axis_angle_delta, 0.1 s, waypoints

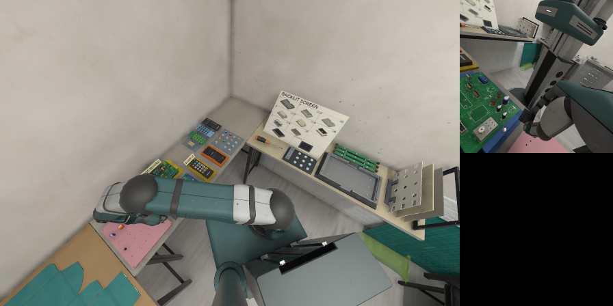R 254 417 885, 21 -19 -96, -67 -74 -1, 13, tips 16 27 124, 15 66 126, 6 44 66. Base. Camera 6 151 1684, 51 -18 -84, -32 -95 0

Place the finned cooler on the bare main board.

position: 1.2 -0.5 0.0; rotation: 0.65 -0.40 -0.65 0.4; gripper: 0.0; thumb: 0.0 0.5 -0.1; index: 0.1 -0.5 -0.1; middle: 0.0 0.0 -0.1
base: 0.0 0.0 0.0
